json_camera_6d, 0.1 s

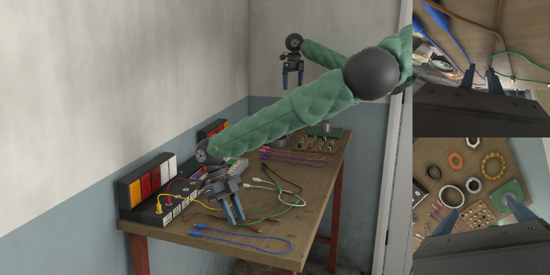R 429 -257 1962, 3 95 30, 74 -22 63, 110. L 88 238 1158, 37 92 -10, 74 -23 64, 28. Camera 604, -3 -95 -30
{"right": {"position": [0.429, -0.257, 1.962], "rotation": [-0.672, -0.198, 0.713, 0.740, -0.224, 0.635], "gripper": 0.110}, "left": {"position": [0.088, 0.238, 1.158], "rotation": [-0.566, 0.307, 0.765, 0.737, -0.226, 0.637], "gripper": 0.028}}

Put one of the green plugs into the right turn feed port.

{"right": {"position": [0.429, -0.257, 1.962], "rotation": [-0.672, -0.197, 0.714, 0.739, -0.224, 0.635], "gripper": 0.110}, "left": {"position": [0.088, 0.223, 1.154], "rotation": [-0.569, 0.304, 0.764, 0.737, -0.222, 0.638], "gripper": 0.028}}
